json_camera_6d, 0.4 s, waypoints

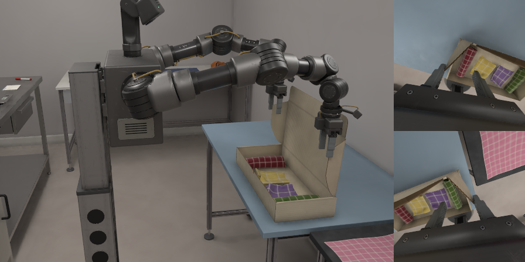R 439 64 1340, -2 94 33, 5 34 -94, 63. L 354 -100 1795, -1 94 34, 29 32 -90, 64. Base. Camera 776, -1 -94 -34
{"right": {"position": [0.439, 0.064, 1.340], "rotation": [0.999, -0.002, 0.053, 0.051, 0.335, -0.941], "gripper": 0.063}, "left": {"position": [0.354, -0.100, 1.795], "rotation": [0.956, -0.088, 0.281, 0.294, 0.324, -0.899], "gripper": 0.064}, "base": [0.000, 0.000, 0.000]}

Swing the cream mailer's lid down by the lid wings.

{"right": {"position": [0.438, 0.063, 1.340], "rotation": [0.999, 0.001, 0.054, 0.050, 0.335, -0.941], "gripper": 0.057}, "left": {"position": [0.354, -0.101, 1.794], "rotation": [0.957, -0.084, 0.279, 0.291, 0.327, -0.899], "gripper": 0.058}, "base": [0.000, 0.000, 0.000]}
